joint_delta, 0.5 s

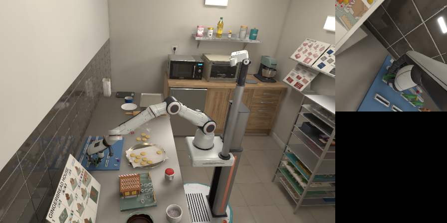R joints -15 50 69 -52 37 34, 856 139 45, 4 -24 -97, 100 -1 4, 1, tips 22 56 177, 34 79 178, 9 79 178, -14 57 90, -30 56 81. Torso joints 581. Base. Camera 558 1387 1100, -12 -88 -46, -99 11 6

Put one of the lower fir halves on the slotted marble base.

R480430522521555452499t501509497i499495499m499495498r500501493l500502495 B500500500
